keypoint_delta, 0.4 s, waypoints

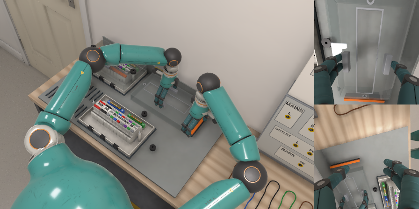R 199 949 614, 0 100 -1, -74 -1 -67, 80, tips 0 -50 146, 12 48 147, -12 47 147. L 102 1054 836, -1 100 0, 58 0 81, 111, tips 0 66 146, 12 -62 147, -12 -62 147. Base. Camera 1126, 4 80 60, 100 -6 0

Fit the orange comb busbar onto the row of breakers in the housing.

R500500500503500503497500497t500500500i500500500m500500500 L500502500488499484512499516t500482503i500515502m500515502
